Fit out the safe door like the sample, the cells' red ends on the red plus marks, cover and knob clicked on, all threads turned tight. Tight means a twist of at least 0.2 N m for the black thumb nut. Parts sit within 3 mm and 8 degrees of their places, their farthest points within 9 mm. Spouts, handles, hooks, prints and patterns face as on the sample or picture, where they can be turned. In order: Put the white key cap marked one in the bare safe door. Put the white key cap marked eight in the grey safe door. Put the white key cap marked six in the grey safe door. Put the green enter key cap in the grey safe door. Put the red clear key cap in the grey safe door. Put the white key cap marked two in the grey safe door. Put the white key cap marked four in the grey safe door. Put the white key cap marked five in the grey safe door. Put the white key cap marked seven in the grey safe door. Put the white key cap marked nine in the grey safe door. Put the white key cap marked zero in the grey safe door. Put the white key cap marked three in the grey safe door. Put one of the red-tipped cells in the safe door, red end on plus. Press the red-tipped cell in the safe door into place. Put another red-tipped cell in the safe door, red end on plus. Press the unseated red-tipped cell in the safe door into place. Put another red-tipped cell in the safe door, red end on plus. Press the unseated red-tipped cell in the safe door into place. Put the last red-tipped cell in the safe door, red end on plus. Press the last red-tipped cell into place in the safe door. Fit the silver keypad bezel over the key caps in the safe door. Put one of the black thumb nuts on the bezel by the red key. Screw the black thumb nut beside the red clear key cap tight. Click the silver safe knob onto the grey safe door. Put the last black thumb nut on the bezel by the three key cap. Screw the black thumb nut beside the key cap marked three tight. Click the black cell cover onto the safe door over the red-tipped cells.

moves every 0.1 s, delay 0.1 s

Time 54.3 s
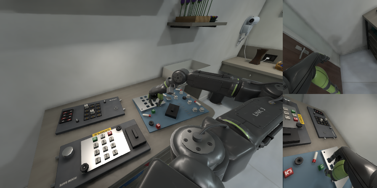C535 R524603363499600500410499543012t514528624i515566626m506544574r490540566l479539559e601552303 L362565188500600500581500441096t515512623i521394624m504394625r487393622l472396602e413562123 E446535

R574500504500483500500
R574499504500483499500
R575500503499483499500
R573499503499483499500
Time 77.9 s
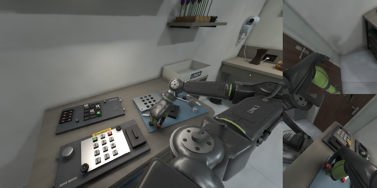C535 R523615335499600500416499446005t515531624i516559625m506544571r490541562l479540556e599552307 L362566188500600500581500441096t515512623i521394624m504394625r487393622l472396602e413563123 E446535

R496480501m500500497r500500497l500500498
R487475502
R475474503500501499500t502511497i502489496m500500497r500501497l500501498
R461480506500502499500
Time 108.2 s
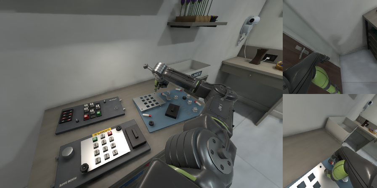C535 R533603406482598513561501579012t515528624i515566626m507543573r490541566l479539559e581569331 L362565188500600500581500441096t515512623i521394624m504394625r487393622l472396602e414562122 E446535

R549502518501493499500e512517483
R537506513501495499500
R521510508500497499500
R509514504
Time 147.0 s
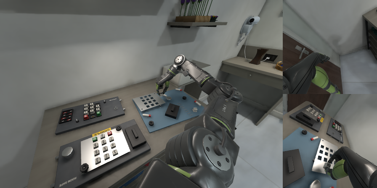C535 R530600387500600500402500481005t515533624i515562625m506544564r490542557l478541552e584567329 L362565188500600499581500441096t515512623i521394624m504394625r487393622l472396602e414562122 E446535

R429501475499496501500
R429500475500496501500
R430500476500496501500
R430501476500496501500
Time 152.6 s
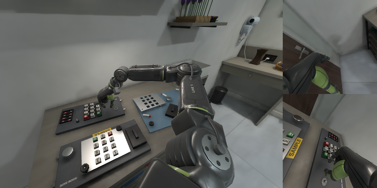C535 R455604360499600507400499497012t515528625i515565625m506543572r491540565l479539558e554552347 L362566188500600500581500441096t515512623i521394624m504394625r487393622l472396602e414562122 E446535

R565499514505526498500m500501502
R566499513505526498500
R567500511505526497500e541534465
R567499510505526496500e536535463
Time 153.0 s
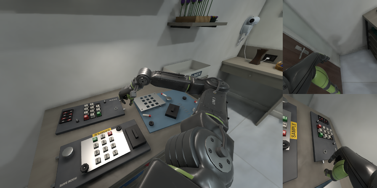C535 R483603367504599514406499535012t515528625i515565625m506543574r491540566l478539560e578565335 L362566188500600500581500441096t515512623i521394624m504394625r487393622l472396602e414562122 E446535

R567499508504526496500
R568500507504527495500
R569500505503527495500e522520462
R569499504503526495500e519518462
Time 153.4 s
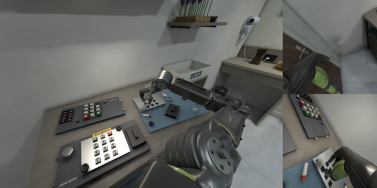C535 R513603370514598517427498568012t515528625i515565625m506544574r491540566l478539560e591578318 L362566188500600500581500441096t515512623i521394624m504394625r487393622l472396602e413562122 E446535

R570499502503526494500e516514463
R571500500502526493500e513510465
R571500498501526493500e511507467
R571499498501526494500e510504468
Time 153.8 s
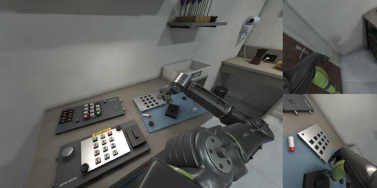C535 R543603371526596514459498591012t515528625i515565625m506544574r491540566l478539560e598585301 L362565188500600500581500441096t515512623i521394624m504394625r487393622l472396602e413562123 E446535

R569499496501525494500e508502471
R566500495500524494500e506500475
R555503495499520494500e504500481
R541506496499515495500
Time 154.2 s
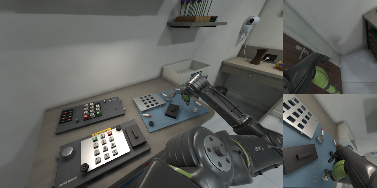C535 R573603368536593503495499600012t515528625i515565625m506544574r491540566l478539560e602587288 L362565188500600500581500441096t515512623i521394624m504394625r487393622l472396602e413562123 E446535

R524512498500509497500
R511515499500504499500
R503512500
R500507501
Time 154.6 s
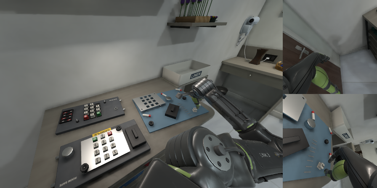C535 R585608366539592497510499599012t515528625i515565625m506544574r491540566l478539560e602588283 L362566188500600500581500441096t515512623i521394624m504394625r487393622l472396602e413562123 E446535

R499503501500500499500
hold
hold
hold
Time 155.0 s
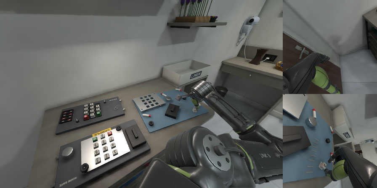C535 R585610367540592497510499599012t515528625i515565625m506544574r491540566l478539560e602588282 L362566188500600500581500441096t515512623i521394624m504394625r487393622l472396602e413562123 E446535

hold
hold
R498500501
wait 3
R499503500t500499500i500501500
R499507500500501500500
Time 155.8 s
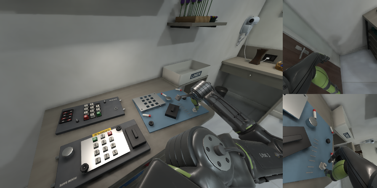C535 R585610367540592497510499599012t515528625i515565625m506544574r491540566l478539560e602588283 L362566188500600500581500441096t515512623i521394624m504394625r487393622l472396602e413562123 E446535

R500510500
R500510501
R499506501
R499502501
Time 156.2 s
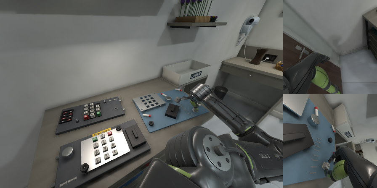C535 R585615367540592496511499599013t515527625i515566625m506544574r491540566l478539560e602589281 L362566188500600500581500441096t515512623i521394624m504394625r487393622l472396602e413562123 E446535

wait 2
Rt500506500i500496500
hold
Ri500496500
Rt500505500i501496500
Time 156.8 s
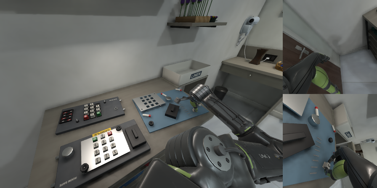C535 R585615367540592497511499599008t515531625i515563625m506544574r491540566l478539560e602589281 L362566188500600500581500441096t515512623i521394624m504394625r487393622l472396602e413562123 E446535

Rt500503499i500498499
Rt500507498i501494498m500500498r500500498l501500499
Rt501510496i502490497m500500497r500500497l501500497
Rt501511496m500500497
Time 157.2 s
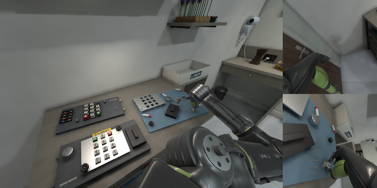C535 R585615367540592497511499599005t515533624i515562625m506544573r491540565l479539559e602589281 L362566188500600500581500441096t515512623i521394624m504394625r487393622l472396602e413562123 E446535

R499499500i501489497m500500497r500500497l501500497
R499496500t501510497m500500497r500500497
R499492501m500500497l500500498e499502503
R497484501500499500500m500500497r499500497l500500498
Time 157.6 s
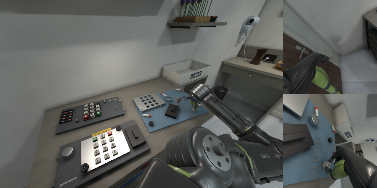C535 R585614367540592497511499599004t515534624i515562625m507544569r491540561l480539555e602589281 L362566188500600500581500441096t515512623i521394624m504394625r487393622l472396602e413562123 E446535

R492477501500498500500
R480473501500493500500m500500497r500501497l500501498
R466475502499488500500
R451483503499482500500m500500497r500501498l500501498e497495523
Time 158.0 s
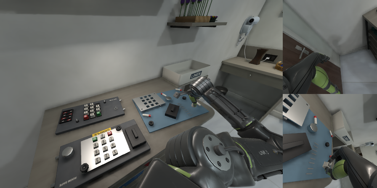C535 R579604367540592500504499600004t515534624i515562625m507544566r490540558l479540553e602587285 L362565188500600500581500441096t515512623i521394624m504394625r487393622l472396602e413562123 E446535

R438492504500477500500e494496527
R431497504500474500500e493494530
R428499503500472500500m500501498r500502499l500501499e491492533
R427500503500472501500e488490536
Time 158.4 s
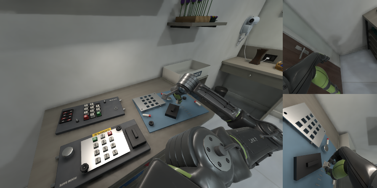C535 R553601369538591513469499595004t515534624i515562625m507544564r490541557l478540551e600584297 L362565188500600500581500441096t515512623i521394624m504394625r487393622l472396602e413562123 E446535

R427500504500472501500e484486540
R427500504500472501500e481484541
R427501504499472501500e477480542
R427500505500472501500e472478542
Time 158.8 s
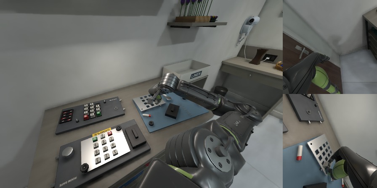C535 R521601370530591527433499575005t515534624i515562625m507545562r490542556l478541551e594578314 L362565188500600500581500441096t515512623i521394624m504394625r487393622l472396602e414562123 E446535

R427500505500472501500
R428500505500472501500
R428500505500472501500
R428500506500472501500
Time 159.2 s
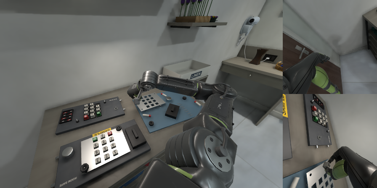C535 R490601372517592537409500541005t515534624i515562625m507545562r490542556l478541551e581567332 L362566188500600500581500441096t515512623i521394624m504394625r487393622l472396602e414562122 E446535

R428500506500472501500
R428500506500472501500
R429500507500472501500e444477521
R431500507500473502500e442481516
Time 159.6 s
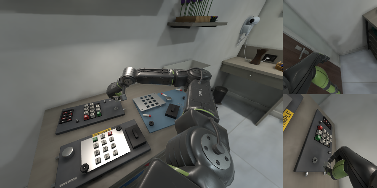C535 R458601374501592540400501501005t515534624i515562625m507545562r490542556l478541551e560555345 L362566188500600499581500441096t515512623i521394624m504394625r487393622l472396602e414562122 E446535

R435499507501475502500
R447504506501479502500
R460509505501484502500
R477516504500491501500
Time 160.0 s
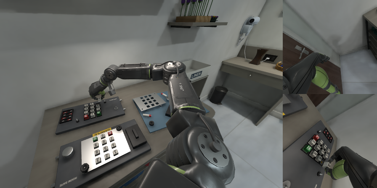C535 R433602376487592538406500467005t515534624i515562625m507545562r490542556l478541551e536550351 L362565188500600499581500441096t515512623i521394624m504394625r487393622l472396602e414562122 E446535

R490518502500496501500
R498513501500498501500
R501507501
hold
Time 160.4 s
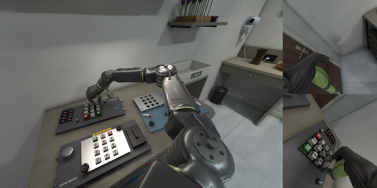C535 R428609377483592537408499461005t515534624i515562625m507545562r490542556l478541551e529554351 L362565188500600499581500441096t515512623i521394624m504394625r487393622l472396602e414562122 E446535

R501500500
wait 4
R502498500
hold
R502499500
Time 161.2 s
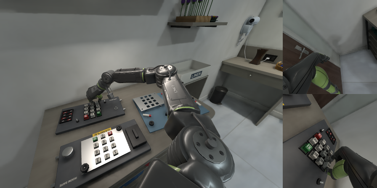C535 R428609377483592537408499461005t515534624i515562625m507545562r490542556l478541551e529554351 L362565188500600500581500441096t515512623i521394624m504394625r487393622l472396602e414562122 E446535

hold
hold
R502500500
R502501501
R502504501
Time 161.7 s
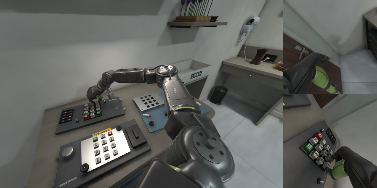C535 R428610377483592537408499461005t515534624i515562625m507545562r490542556l478541551e529554351 L362565188500600500581500441096t515512623i521394624m504394625r487393622l472396602e414562122 E446535

R501506500
hold
hold
R501500500
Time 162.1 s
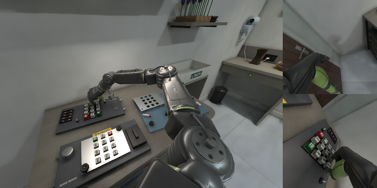C535 R429612377483592537408499461005t515534624i515562625m507545562r490542556l478541551e529555351 L362565188500600500581500441096t515512623i521394624m504394625r487393622l472396602e414562122 E446535

hold
hold
hold
Rt501505499i501494498
Rt501500500i500499500
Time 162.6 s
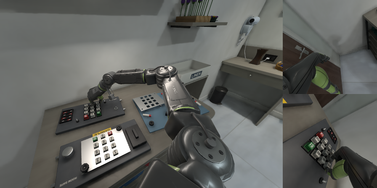C535 R429612377483592537408499461005t515534624i515562625m507545562r490542556l478541551e529555351 L362565188500600500581500441096t515512623i521394624m504394625r487393622l472396602e414562122 E446535

Rt500498500i500502500
Rt500498500i500503500
hold
hold
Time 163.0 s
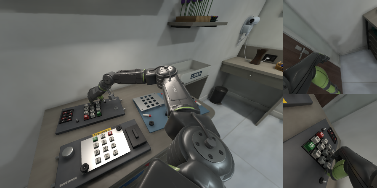C535 R429612377483592537408499461008t516531624i515563625m507545562r490542556l478541551e529555351 L362565188500600500581500441096t515512623i521394624m504394625r487393622l472396602e414562122 E446535

R500498500
R500495500i500502501
R500490499
R501484499t500499500m500500501r500500501l500500501e502490499
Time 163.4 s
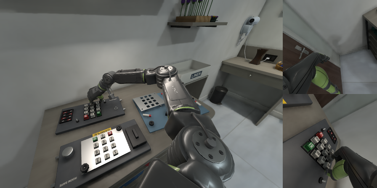C535 R429611377483592537408499461010t516531624i515565626m507545562r490542556l478541551e529555351 L362565188500600500581500441096t515512623i521394624m504394625r487393622l472396602e414562122 E446535

R501483500t500498500m500499505r500500503l500500503
R501485500m500499506r500499503l500499503
R501491500r500498506l501498505
R500495500t500499500m500498505r499499504l500499503
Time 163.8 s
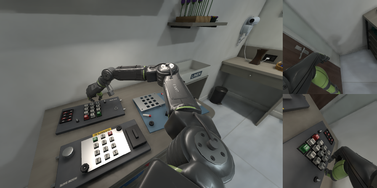C535 R429605377483592537408499461011t515529624i515566626m507544567r491542559l478541554e530552351 L362566188500600500581500441096t515512623i521394624m504394625r487393622l472396602e414562122 E446535

Rr499500504l500500503
R501499500m499499504r500500502l500500502
Rr500500502
R501499500t500489500i500511499r500500502l501500501
R501498500t500481500i500518499m500501501l501500501
